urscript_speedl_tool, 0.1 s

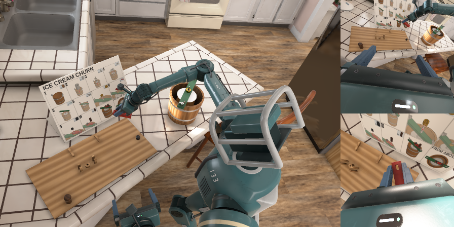R -111 1013 865, -57 82 7, 13 0 99, 26. L 3 852 363, -26 45 85, 94 -10 34, 110. Base. Camera 1150, 11 75 65, 99 -15 0

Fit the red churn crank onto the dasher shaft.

speedl(in_tool([-0.065, 0.114, -0.146, 0.40, 0.01, -0.57]), a=5) # right
rq_move(255) # right
speedl(in_tool([0.000, 0.000, 0.000, 0.00, 0.00, 0.00]), a=5) # left
rq_move(0) # left
set_base([0.000, 0.000, 0.00])
